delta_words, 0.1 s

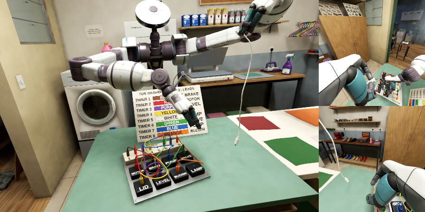R 138 348 689, 50 86 6, 11 1 -99, 17, tips 21 32 153, 23 84 155, 9 54 93. L 309 4 705, -43 88 22, 46 1 89, 0, tips 24 -43 133, 27 -70 135, 9 -56 79. Base. Camera 536, -2 35 94, 100 7 0

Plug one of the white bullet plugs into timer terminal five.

R right 52 down 26 away 14 tipaway 0 close 1t500500500i499500500m500500500 L right 5 down 38 away 30 tipaway 2 ccw 3 tipleft 4 open 1t501494497i501506497m500501500 B500500500
